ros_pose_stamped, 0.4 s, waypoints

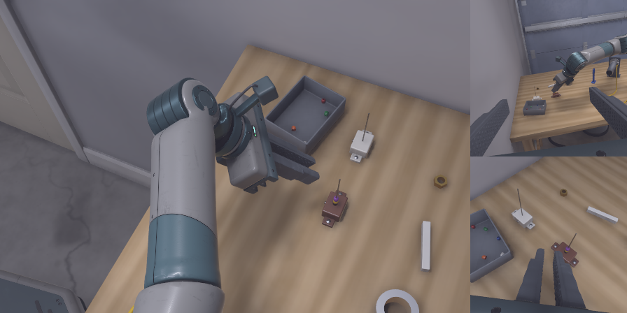R 762 -226 82, 61 -19 -77, -32 -95 -2, 15. L 518 240 357, 49 -85 -21, -87 -50 2, 128. Camera 489 -593 864, 21 48 -85, 88 -48 -6
right_pose: {position: {x: 0.7620, y: -0.2256, z: 0.0823}, orientation: {x: 0.928, y: -0.158, z: 0.336, w: 0.046}}
right_gripper: {position: 0.0152}
left_pose: {position: {x: 0.5178, y: 0.2396, z: 0.3570}, orientation: {x: 0.677, y: -0.385, z: 0.541, w: 0.319}}
left_gripper: {position: 0.1280}

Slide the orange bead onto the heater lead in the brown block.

right_pose: {position: {x: 0.8179, y: -0.1076, z: 0.0572}, orientation: {x: 0.967, y: -0.231, z: 0.102, w: 0.025}}
left_pose: {position: {x: 0.5186, y: 0.2408, z: 0.3565}, orientation: {x: 0.677, y: -0.385, z: 0.541, w: 0.319}}
